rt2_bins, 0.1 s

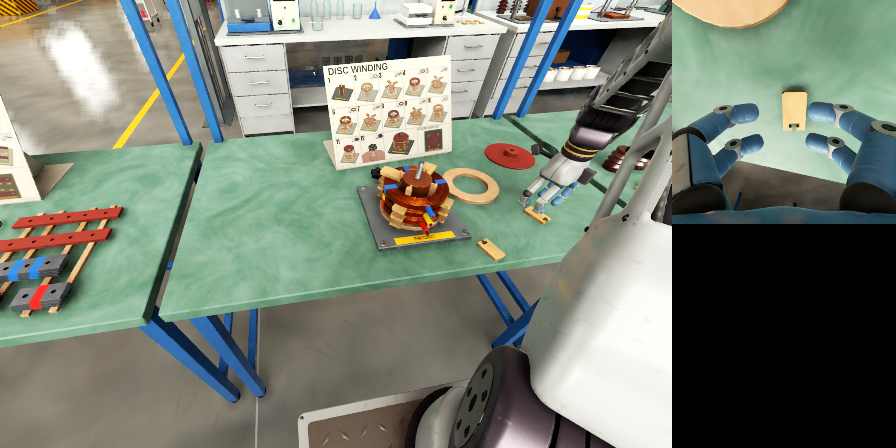R 728 -435 893, 0 1 -100, 33 -95 0, 45, tips 19 -31 130, 18 31 131, -18 30 131, -18 -30 131. Base. Camera 294 176 1374, 68 -12 -72, -17 -99 0

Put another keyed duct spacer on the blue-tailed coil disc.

0 127 125 125 128 128 127 163 128 128 128 128 128 128 128 128 128 128 128 128 128 128 128
